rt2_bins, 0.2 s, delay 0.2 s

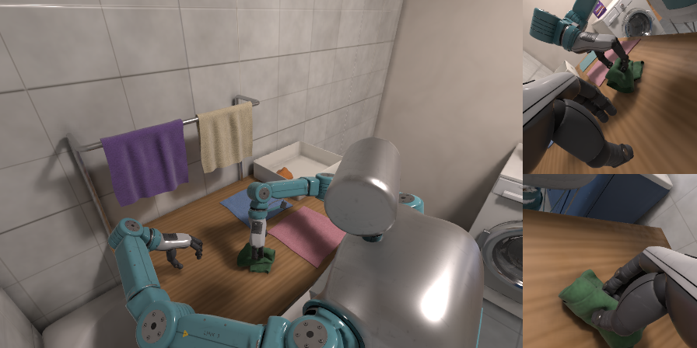R 463 -21 50, 7 -12 -99, -50 85 -14, 13, tips 14 28 124, 21 56 126, 4 57 125. L 588 183 97, -6 -19 -98, 31 93 -20, 46, tips 15 -16 124, 21 -77 125, 4 -77 125. Base. Camera 30 456 762, 57 -64 -51, -75 -66 -1

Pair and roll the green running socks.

0 126 131 129 107 115 129 254 128 128 128 128 128 128 128 128 128 128 128 128 128 128 128 131 128 128 128 128 128 128 128 128 128 128 128 128
